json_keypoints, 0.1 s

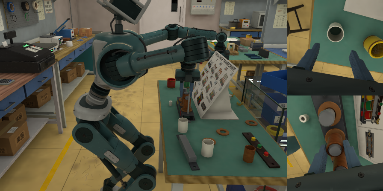R 354 -56 90, 0 0 -100, 100 -1 0, 34. L 607 317 103, 0 0 -100, -100 1 0, 62. Base. Camera 158 -1161 525, -1 93 -37, 100 1 0
{"right": {"points": [354.6, -55.8, 209.9, 327.3, -55.6, 90.0, 380.8, -56.2, 89.8]}, "left": {"points": [606.8, 316.7, 222.9, 565.5, 317.2, 103.0, 647.7, 316.4, 102.8]}, "base": [0.0, 0.0, 0.000]}

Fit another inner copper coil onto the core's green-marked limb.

{"right": {"points": [353.8, -56.1, 206.1, 329.1, -55.9, 86.2, 377.7, -56.4, 86.0]}, "left": {"points": [606.6, 316.7, 222.9, 565.3, 317.2, 103.0, 647.6, 316.4, 102.9]}}
